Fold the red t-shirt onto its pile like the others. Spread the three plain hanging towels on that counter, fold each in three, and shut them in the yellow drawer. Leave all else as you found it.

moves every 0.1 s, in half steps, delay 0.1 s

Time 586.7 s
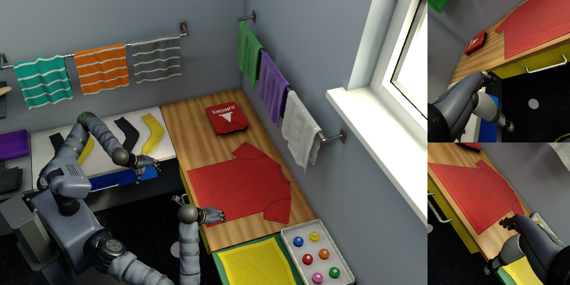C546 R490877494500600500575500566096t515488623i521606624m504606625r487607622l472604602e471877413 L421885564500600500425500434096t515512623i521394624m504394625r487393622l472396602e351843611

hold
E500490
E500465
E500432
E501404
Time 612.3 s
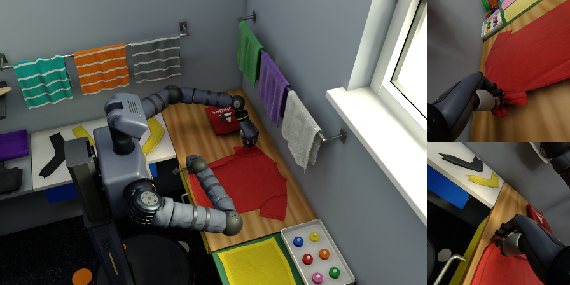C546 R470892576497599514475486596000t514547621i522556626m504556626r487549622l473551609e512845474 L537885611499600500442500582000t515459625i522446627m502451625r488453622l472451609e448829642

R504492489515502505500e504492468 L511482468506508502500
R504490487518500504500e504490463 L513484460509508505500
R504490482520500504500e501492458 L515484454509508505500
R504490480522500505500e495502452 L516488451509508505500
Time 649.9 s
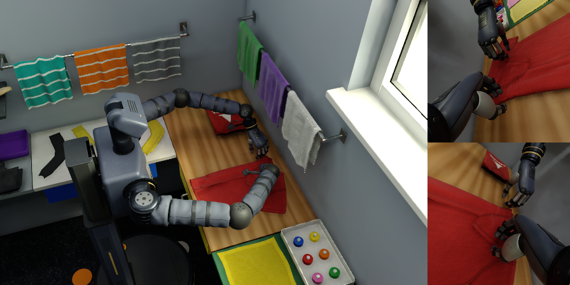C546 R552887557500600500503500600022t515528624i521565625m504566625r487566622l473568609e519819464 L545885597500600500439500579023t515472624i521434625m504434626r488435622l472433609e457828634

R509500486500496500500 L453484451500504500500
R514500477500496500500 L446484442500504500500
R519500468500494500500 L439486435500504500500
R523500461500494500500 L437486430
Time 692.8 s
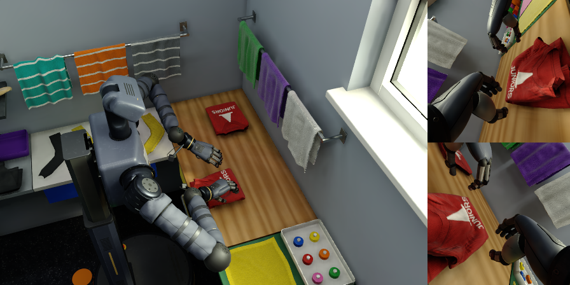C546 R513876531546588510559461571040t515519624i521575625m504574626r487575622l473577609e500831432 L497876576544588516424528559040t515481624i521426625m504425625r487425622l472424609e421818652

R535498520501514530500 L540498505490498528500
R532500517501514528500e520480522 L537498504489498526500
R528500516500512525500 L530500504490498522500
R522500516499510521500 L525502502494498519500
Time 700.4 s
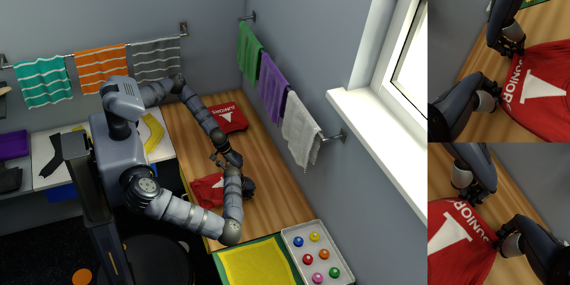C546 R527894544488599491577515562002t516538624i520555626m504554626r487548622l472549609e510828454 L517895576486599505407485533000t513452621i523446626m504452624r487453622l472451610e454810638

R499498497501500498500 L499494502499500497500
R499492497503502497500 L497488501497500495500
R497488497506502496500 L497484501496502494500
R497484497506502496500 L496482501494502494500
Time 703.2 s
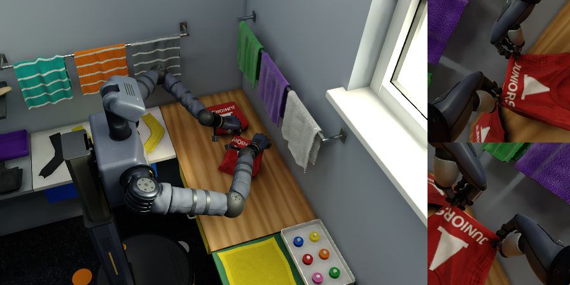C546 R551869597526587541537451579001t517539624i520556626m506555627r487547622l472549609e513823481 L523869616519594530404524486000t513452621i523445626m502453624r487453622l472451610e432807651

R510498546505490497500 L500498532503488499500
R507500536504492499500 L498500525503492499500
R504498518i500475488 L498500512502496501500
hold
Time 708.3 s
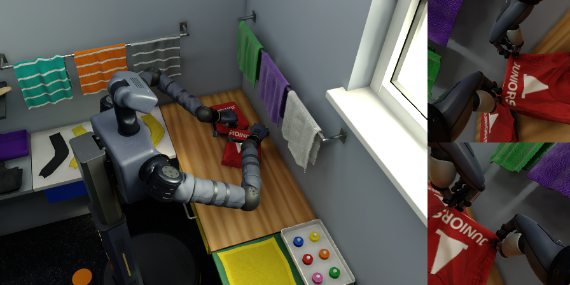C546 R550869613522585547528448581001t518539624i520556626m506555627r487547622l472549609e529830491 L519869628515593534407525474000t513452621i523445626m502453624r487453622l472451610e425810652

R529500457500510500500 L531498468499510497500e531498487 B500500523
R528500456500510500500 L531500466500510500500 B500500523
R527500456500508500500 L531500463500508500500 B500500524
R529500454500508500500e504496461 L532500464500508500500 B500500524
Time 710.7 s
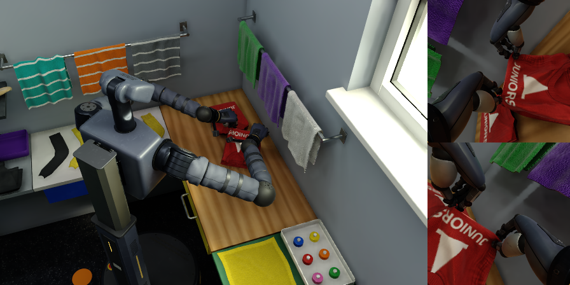C546 R549869614522585548527448581001t518539624i520556626m506555627r487547622l472549609e543824493 L518869628515593534407525474000t513452621i523445626m502453624r487453622l472451610e414812634

R524500462500508500500 L527500472500508500500 B500500518
R523500465500508500500 L525500471500508500500 B500500517
R522500466500506500500 L524500473502506499500 B500500516
R521500468500506500500 L524500473502506499500 B500500515
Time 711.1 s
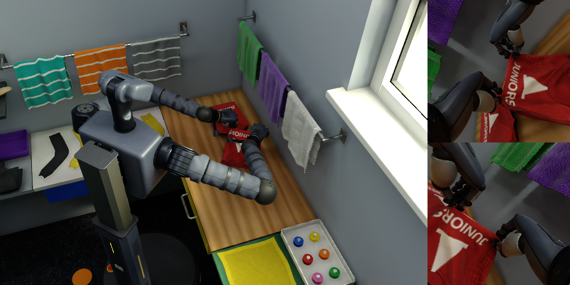C546 R550869613522585548528448581001t518539624i520556626m506555627r487547622l472549609e544822493 L519869628515593534407525474000t513452621i523445626m502453624r487453622l472451610e413812630

R520498469500508500500 L522500477500506500500e520496487 B500500514
R518500470500506500500 L520498478500506500500e519496488 B500500513
R518500473500506500500 L519498479500506500500e517498489 B500500513
R516500474500506500500 L519500479499506498500e515498490 B500500512
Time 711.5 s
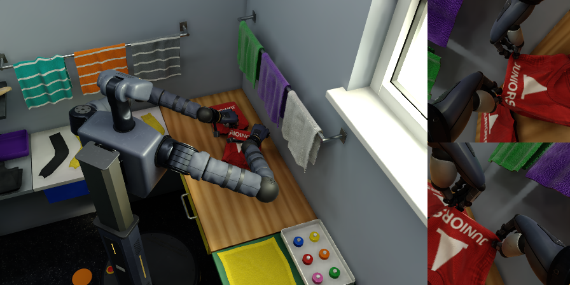C546 R550869612522585548528448580001t518539624i520556626m506555627r487547622l472549609e545818493 L519869627515593535407525475000t513452621i523445626m502453624r487453622l472451610e413812627

R515500477500504500500 L516500483499504498500 B500500510
R516498477499504498500 L516500482500504500500 B500500509
R514500478500504500500 L514500482500506500500 B500500509
R511500482500504500500 L513500485 B500500508
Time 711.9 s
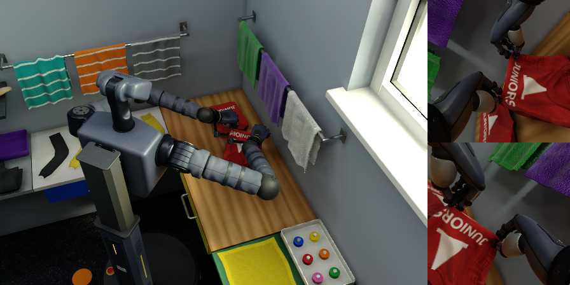C546 R551869612523585547528448580001t518539624i520556626m506555627r487547622l472549609e546815494 L520869627516593534407525475000t513452621i523445626m502453624r487453622l472451610e413812625

R509500485500504500500 L510500489500502500500 B500500506
R509498485500504500500 L510498489500504500500 B500500505
R509500485 L509498490 B500500504
R506500489500502500500 L507500491500502500500 B500500503
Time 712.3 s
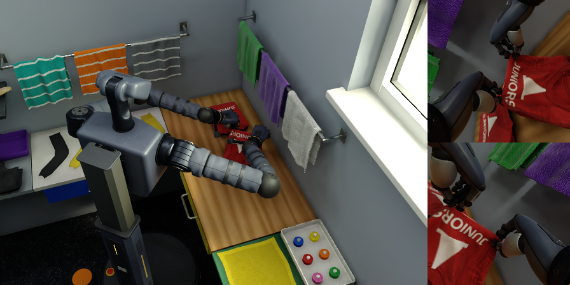C546 R551869611523585547529448580001t518539624i520556626m506555627r487547622l472549609e547813494 L521869626516593534406525476000t513452621i523445626m502453624r487453622l472451610e413813623

R505500491 L506500493
R504498494 L503500497
R505498496500502500500 L503500497500502500500
R503500497
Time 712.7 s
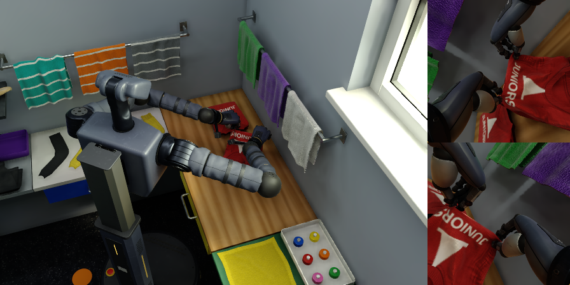C546 R552869610523585547529448580001t518539624i520556626m506555627r487547622l472549609e547812493 L522869625516593534406525476000t513452621i523445626m502453624r487453622l472451610e414813622

L499498498
hold
hold
hold
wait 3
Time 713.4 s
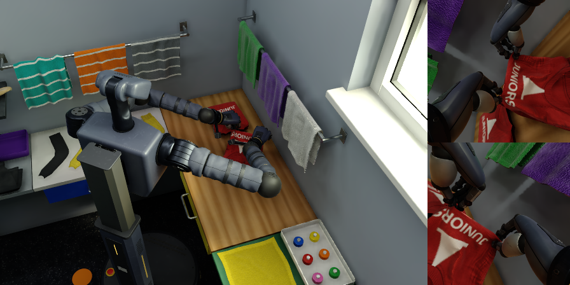C546 R552869609523585547530448580001t518539624i520556626m506555627r487547622l472549609e547811493 L522869624517593533406525477000t513452621i523445626m502453624r487453622l472451610e414813622

R500498500
Re502502499 L500498500e501502502
Le499506503
Re500508496 Le498508505
Re502512495 Le498510505
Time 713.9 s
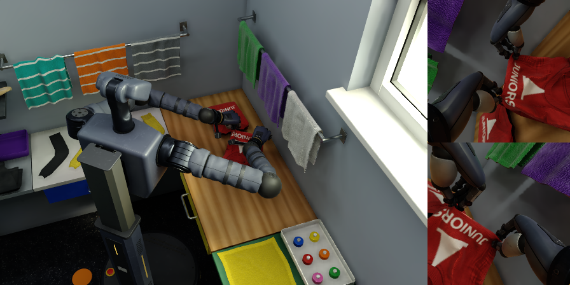C546 R552869609524585547530448580001t518539624i520556626m506555627r487547622l472549609e547812493 L522869624517593533406525477000t513452621i523445626m502453624r487453622l472451610e414813622

Re501516493 Le499512507
R500496500e501516493 Le499512507
Re501518493 Le498516505
Re501518493 Le498516505
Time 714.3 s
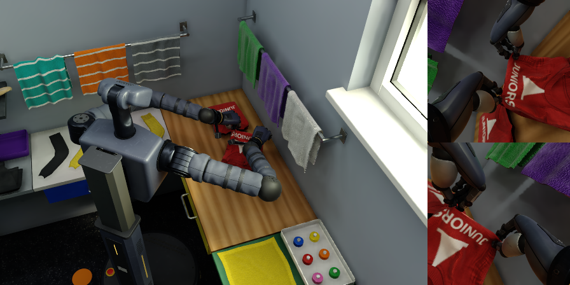C546 R552869609523585547530448580001t518539624i520556626m506555627r487547622l472549609e547815492 L522869624517593534406525477000t513452621i523445626m502453624r487453622l472451610e414816624

Re501520493 Le498516505
Re499520494 Le498516505
Re499518494 Le499514503
R500500500e500516496 Le499510503
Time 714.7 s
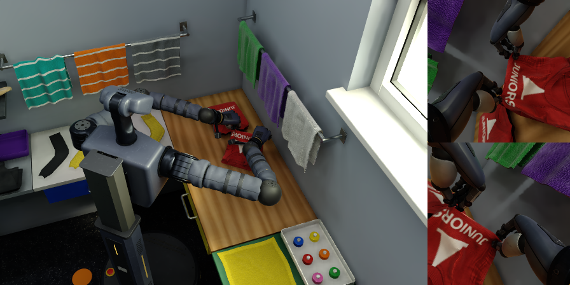C546 R552869609524585547530448580001t518539624i520556626m506555627r487547622l472549609e547820490 L522869624517593533406525477000t513452621i523445626m502453624r487453622l472451610e414820625

Re499514498 L497502499
R500500500
Re499506498 Le500504500
hold
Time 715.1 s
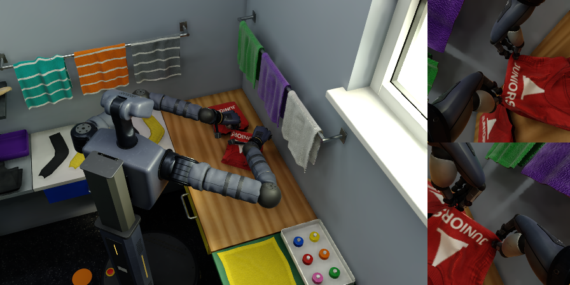C546 R552869609523585547530448580001t518539624i520556626m506555627r487547622l472549609e547822489 L522869624516593533406525477000t513452621i523445626m502453624r487453622l472451610e413822625

hold
hold
hold
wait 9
R501496513502496499500 L498498505500494500500
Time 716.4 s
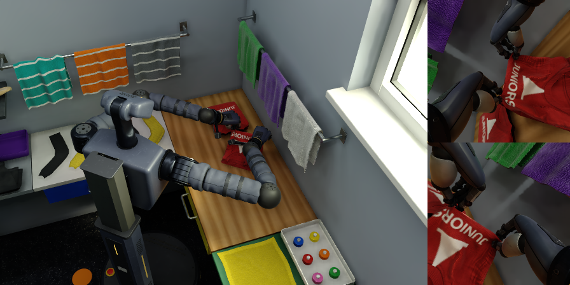C546 R552869609523585547530448580001t518539624i520556626m506555627r487547622l472549609e547823489 L522869624516593533406525477000t513452621i523445626m502453624r487453622l472451610e413822625

R502494525503490501500 L497494512502488499500e501514497
R503492533503486503500 L494494516502484499500e505520496
R503492538505486502500 L490494517502482499500e503514497
R503492542504484500500 L489492520502480499500
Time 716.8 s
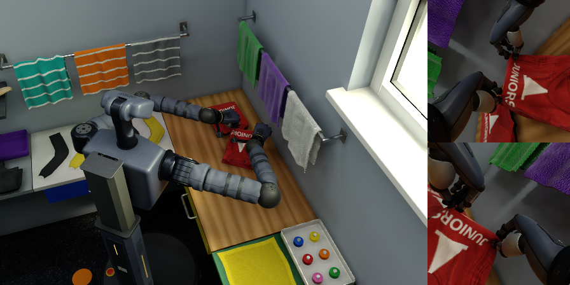C546 R553868615519584550524446581001t518539624i520556626m506555627r487547622l472549609e548826492 L521868627514592536409526468000t513451621i523445626m502453624r487453622l472451610e414824625

R500490546504482500500 L490492522503478501500
R495488550507482501500 L488492523503476501500
R492490553507480501500 L486490523504476498500
R489490557508478503500 L483488527502474499500
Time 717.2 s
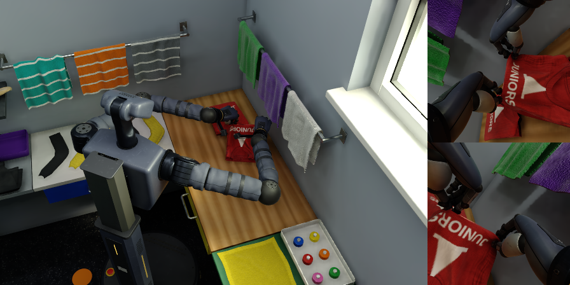C546 R552866626511582556514443581001t518539624i520556626m506555627r487547622l472549609e549830499 L518866632507592539415526454000t513451621i523445626m502453624r487453622l472451610e415825623

R483486557506478504500 L482486529502474499500
R480486554506482504500 L481488526500476500500
R479488553506484504500 L479490522500478500500
R478492546503484503500 L481490521501480502500
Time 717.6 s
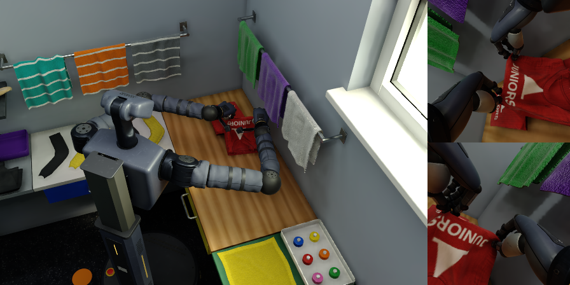C546 R547864638499580561503439580001t518539624i520556626m506554627r487547622l472549609e550829510 L514863638500592540426527439000t513451621i523445626m502453624r487453622l472451610e416824623

R485490537503488503500 L484492518501484502500
R490492528503492501500 L487494514500488500500
R491494524503492501500 L488494512500488500500
R489494524501490502500 L488494512500488500500e500492500
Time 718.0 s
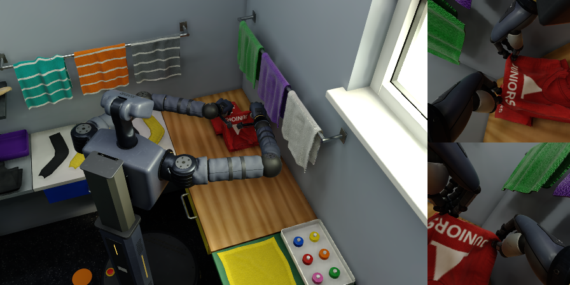C546 R544862647492578562497437578001t518539624i520556626m506554627r487547622l472549609e551817521 L511862642495591540434527430000t513451621i523445627m502453624r487453622l472451610e417823622

R484494535502488504500 L484494518500486500500e501488502
R480496545502488504500 L480494528500484500500
R476498550501490502500 L478496535500486500500
R476496550501494502500 L478496535500490500500
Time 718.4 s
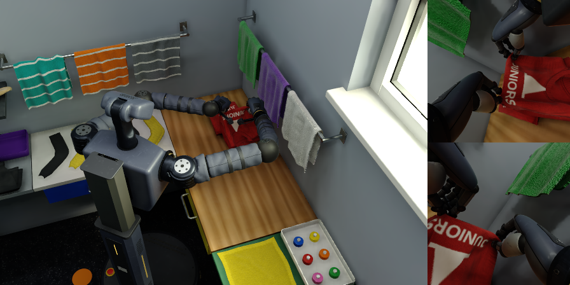C546 R540861655485577562491436576001t519539624i520556626m506554627r487547622l472549609e549809533 L507861647491592539442527423000t513451621i523444627m502453624r487453622l472451610e417821623

R478498544499498503500 L477498532500494500500
R480496539499498503500 L480498530500496500500
R482498534501498502500 L482498529501496502500
R485498530501498502500 L484498529501494502500
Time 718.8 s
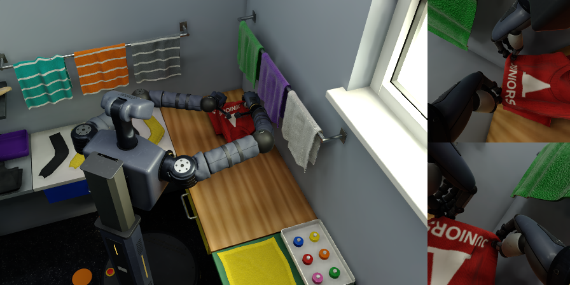C546 R535860664482577561490436576001t519539624i520556626m506554627r487547622l472549609e545807544 L502860654489592539446527421000t513451621i523444627m502453624r487453622l472451610e414821625

R487498525 L487498525
R490498522500498500500 L489498520500496500500
R493500514e496506511 L490500513
hold
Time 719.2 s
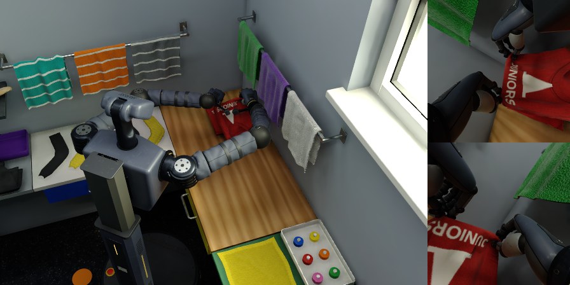C546 R532860670480577561489436576001t519539624i520556626m506554627r487547622l472549609e542807550 L500860659487591538448527419000t513451621i523444627m502453624r487453622l472451610e412821626

L500500500
R500500500
hold
hold
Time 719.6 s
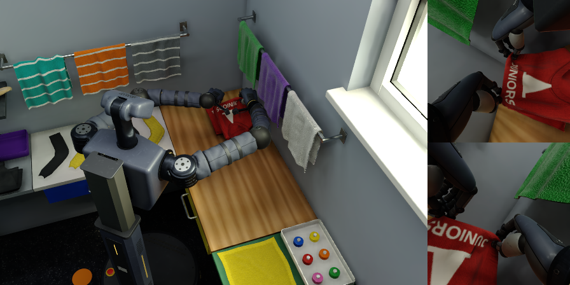C546 R532860670480577561489436576001t519539624i520556626m506554627r487547622l472549609e542808550 L500860660487591538448527419000t513451621i523444627m502453624r487453622l472451610e412821626

hold
hold
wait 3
R496498506498500501500 L494500507
R491500515 L490500513499500498500
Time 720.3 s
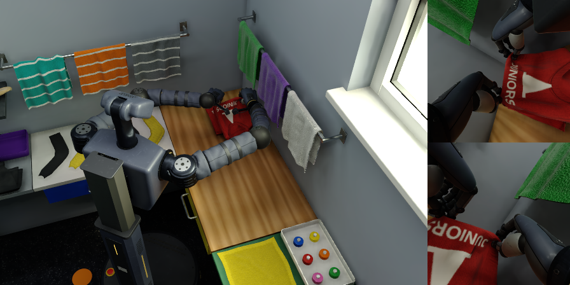C546 R532860670480577561489436576001t519539624i520556626m506554627r487547622l472549609e542808550 L500860660487591538448527419000t513451621i523444627m502453624r487453622l472451610e412821626

R487500521498502501500 L488502518
R488502523 L485502522
R489502524498502501500 L486502523
R489504524496502500500 L487504525
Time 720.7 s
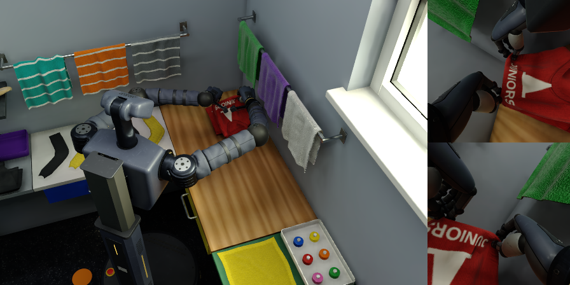C546 R529860674480577560490437577001t519539624i520556626m506554627r487547622l472549609e540808554 L497860664488592538449527419000t513451621i523444627m502453624r487453622l472451610e409821628

R488504527 L488506527497500499500
R487506532496502500500 L487508530497500497500
R490516533491502499500 L487514532495500498500
R492522532490502498500e469502539 L490522533493500499500
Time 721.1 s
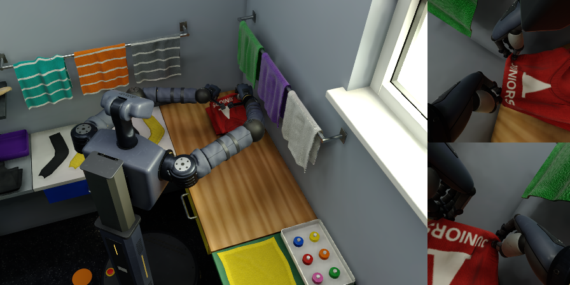C546 R527862680481579558491440579001t519539624i520556626m506554627r487547622l472549609e536808561 L495862669489592537449526418000t513451621i523444627m502453624r487453622l472451610e406822630

R492528532490502498500e467510540 L490530533492500497500
R493534529490502498500e465514541 L491536530492500497500
R493534529488502497500e461514541 L492536527492500497500
R495532528488502497500e459518541 L494534527492500497500
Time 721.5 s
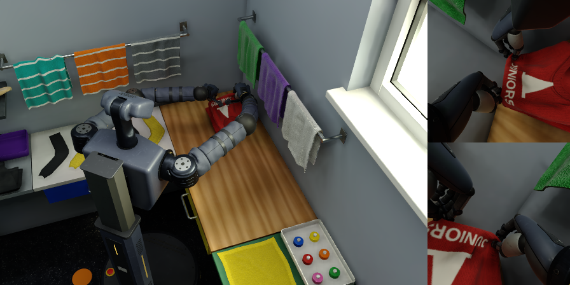C546 R525868687482584552491446584001t519539624i520556626m506554627r487547622l472549609e528809571 L493868676490594531449522417000t513451621i523444627m502453624r487453622l472451610e404825631

R495532524488502497500e457518542 L495532524490500498500
R496532521486504497500e456518534 L496532521492500497500
R496528521488504497500e460526533 L495530519492500497500
R497526519488502497500e459530531 L494530518492500497500
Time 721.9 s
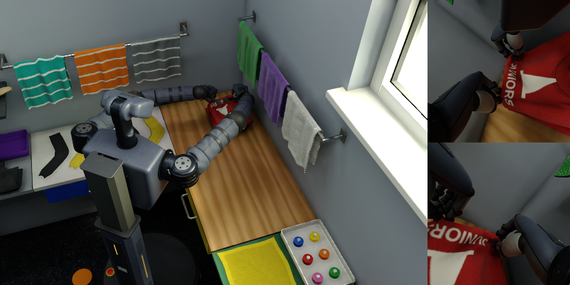C546 R524876692485589543491455589001t519539624i520556626m506554627r487547622l472549609e519813580 L492875682492596525450518416000t513451621i523444627m502453624r487453622l472451610e404829630

R498522516490502498500e463532525 L497524512495500498500
R497522512492502497500e472538516 L499522509496500500500
R499510507495502498500 L501512506497500499500
R501504502
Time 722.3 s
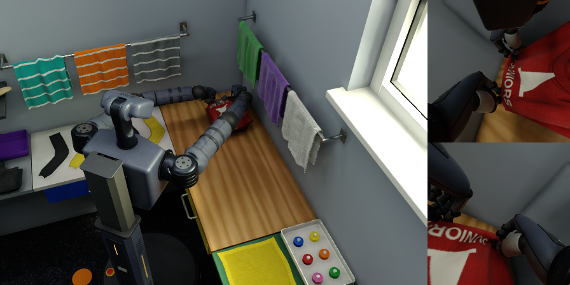C546 R523881696488592536491463592001t518539624i520556626m506554627r487547622l472549609e511821585 L491881685493598520450514415000t513451621i523444627m502453624r487453622l472451610e405831629

hold
hold
hold
hold
hold
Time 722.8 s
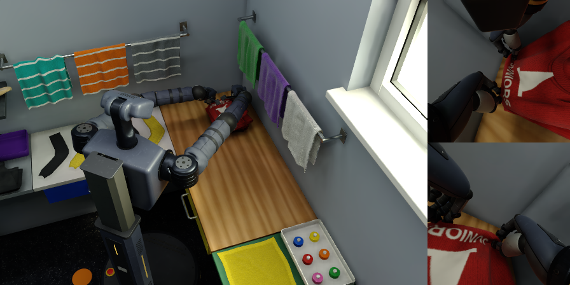C546 R523881696488593535492464593001t518539624i520556626m506554626r487547622l472549609e510822585 L491882685494598520450514415000t513451621i523444627m502453624r487453622l472451610e405832629

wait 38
R501502497 L499500503
R505502496 L500502504
R507502495 L501502506
R506504493 L499502509
R506504493 L498502510
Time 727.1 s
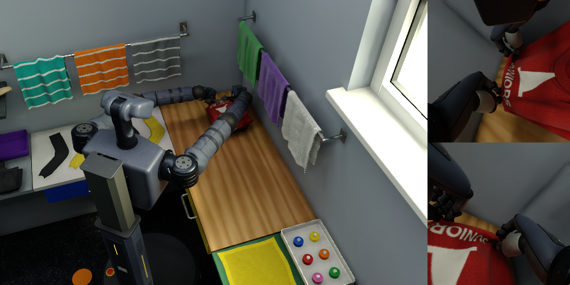C546 R524882695488593535492464593001t519539624i520556626m506554626r487547622l472549609e511821585 L491882686494598520450514415000t513451621i523444627m502453624r487453622l472451610e405832629

R506504493e514504492 L499504509
R504504494 L499504507
R504506494 L500502504
L500500504
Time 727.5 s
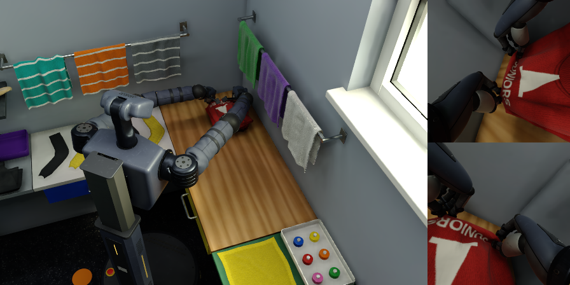C546 R525882694488593536492463593001t519539624i520556626m506554626r487547622l472549609e514821583 L491883688494598520450514415000t513451621i523444627m502453624r487453622l472451610e406832628

hold
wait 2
L500500500
hold
R499502503t501534482i500478490m499488494r500502500l500501500 L501500502t506475486i497522490m502506497r500498500l500498500
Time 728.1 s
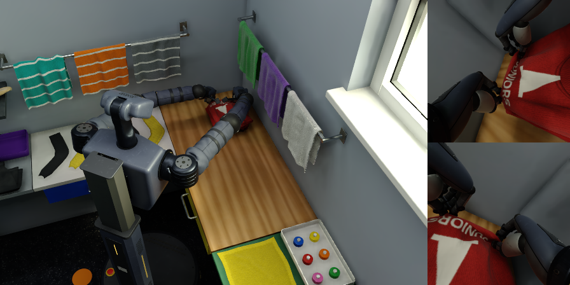C546 R525882693488593536492463593001t519539624i520556626m506554626r487547622l472549609e514821583 L491883688494598520450514415000t513451621i523444627m502453624r487453622l472451610e406832628

R498502505t499516493i500491496m498498497r500508500l499507501 L502500504t504493495i498509495m502496499r500492500l499493501
R499500507t497494499i501510500m499509499r499518500l499517500 L501498506t503515502i499491499m501486501r500482500l499481501
R497500508t497486500i502512499m499512499r500515500l500519500 L499498509t502524504i499486500m500485502r500481500l500482500
R495500509t497484501i502511499m499513499l501513499 L500498511t502527505i499489499m500490501l501487499
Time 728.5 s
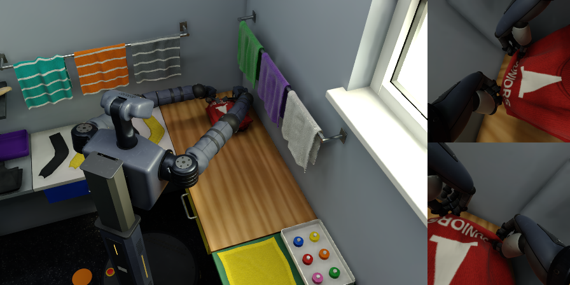C546 R525882694488593535492463593008t517537623i520561626m505560625r487560622l471561610e513822584 L491882689494598520450514415000t515457621i522440626m503444624r487440622l471438611e407832628

R495498509t497486501m499508500r501506500l501506499e491518504 L499496509t500514502i500494500m501491501
R495496509t498488501i500501500m500502500 L499494507i500499499m501494500
R497494508 L499492507i500501500
R492490508t499493501m500499500 L497486508t500499500
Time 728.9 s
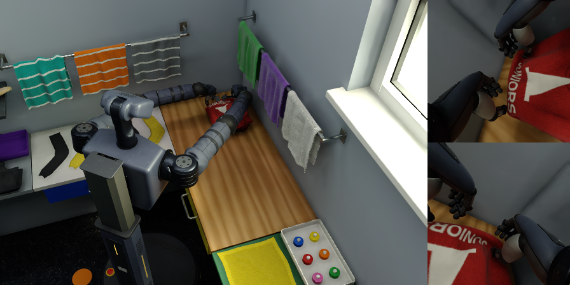C546 R524881696488593535492464593030t514524624i521569625m504569625r488568622l472570609e510825585 L491881691494598520450514415029t515476625i521431625m504432625r487431622l472429610e408831627

R490484507 L496480511
R490476507 L494476511
R488472507t501502500 L493474509
R490476507t501505500e504488498 L495480509
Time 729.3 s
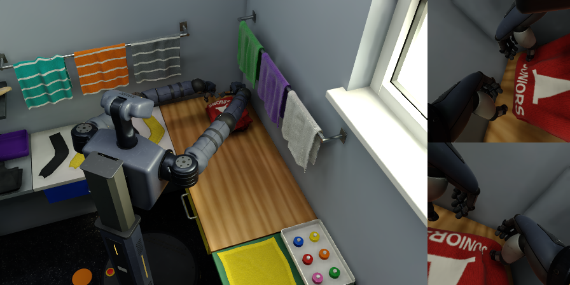C546 R522878698488593535492464593035t514519625i521568625m504569625r488568622l472570609e509823586 L490877694494598520450514415028t515475625i521432625m504432625r487431622l472429610e408829628

Rt501506500 L497490503
L500498500
R500500500
hold
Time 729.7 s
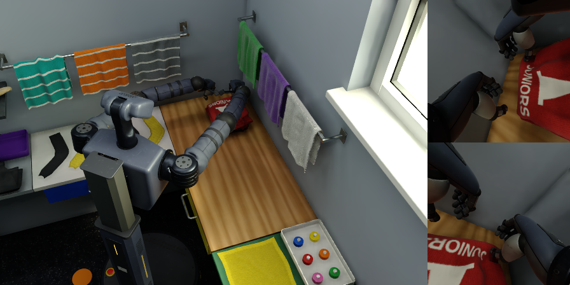C546 R521875699488593535492464593029t515525625i521568625m504569625r488568622l472570609e509822586 L489875695494598520450514415028t515475625i521432625m504432625r487431622l472429610e407828628

hold
hold
R498498501
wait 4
R499490487 L496494491499502498500
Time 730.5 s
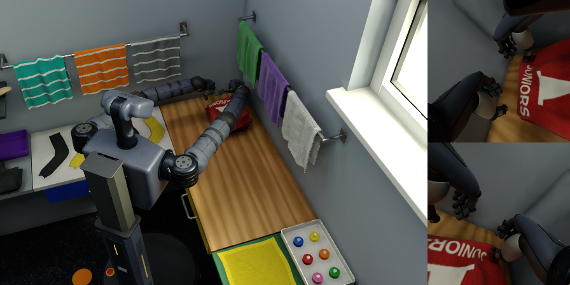C546 R521875699488593535492464593028t515525625i521568625m504569625r488568622l472570609e509822586 L489875695494598520450514415028t515475625i521432625m504432625r487431622l472429610e407828628

R500480474 L490490482500504496500
R501468461 L486484478502506495500e452494525
R497468451 L486482471500506496500
R498468444 L484480468499508494500
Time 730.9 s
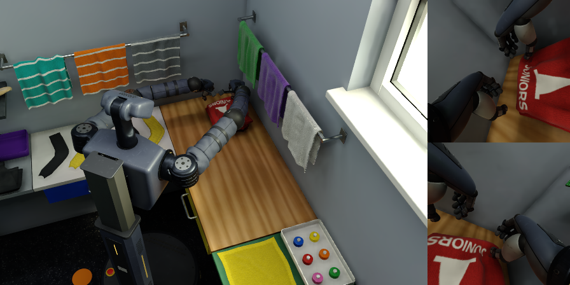C546 R521870693488593536492463593028t515525625i521568625m504569625r488568622l472570609e518812580 L487873691497598521448517416028t515475625i521432625m504432625r487431622l472429610e401828632

R498472435 L483478466499510492500
R499478426502502499500 L481478465499508492500
R498482418501504497500 L480476463499508492500
R498486409503508497500 L480476463499510494500
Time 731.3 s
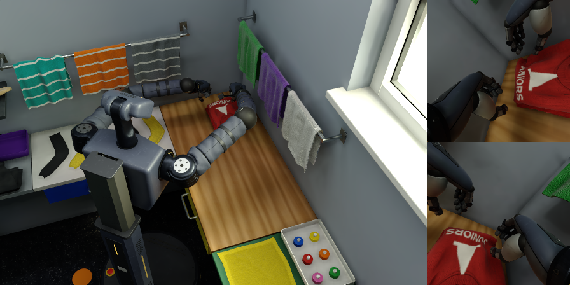C546 R521865678490592537493462592028t515525625i521568625m504569625r488569622l472570609e529798568 L484868683504598521443519420028t515475625i521432625m504432625r487431622l472429610e389827636

R498488405503510497500 L480478463499510494500
R499492402502508495500 L482478464499510492500
R499494402502508495500 L483480466499508492500
R499496407502508495500e534492416 L485482470499508494500e467494505
